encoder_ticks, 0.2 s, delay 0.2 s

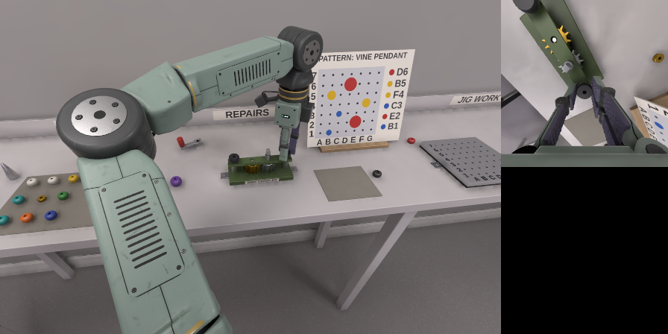R joints -39 113 84 91 67 96 -122, 737 -95 70, 0 0 -100, 92 -39 0, 25. Torso joints 557. Camera 241 -1 445, 76 0 -66, -1 -100 0
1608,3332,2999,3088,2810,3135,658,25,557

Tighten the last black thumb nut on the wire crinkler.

1609,3324,2991,3088,2818,3142,735,0,557
